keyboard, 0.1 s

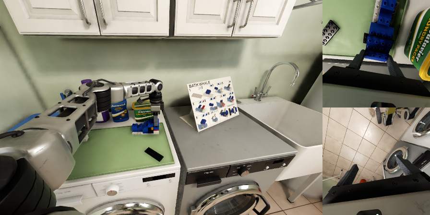R 377 244 -70, 0 100 0, -81 0 59, 110. L -31 394 569, 0 100 0, -2 0 100, 62. Base. Head 36 29. Camera 1332, 0 48 88, 100 0 0

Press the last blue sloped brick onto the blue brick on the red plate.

L> x10
